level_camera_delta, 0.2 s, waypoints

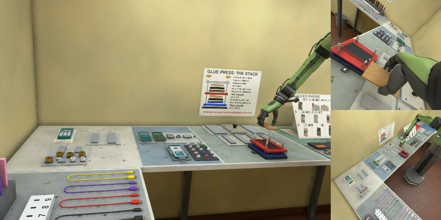R 608 364 1356, 0 100 0, -97 0 -23, 54, tips 15 12 124, 24 81 126, 7 81 126, -10 43 57. Base. Camera 478, 2 23 97, 100 -7 0

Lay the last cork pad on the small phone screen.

R479488455499500501485t501508500i500497500m500495499r500500500 B500500500
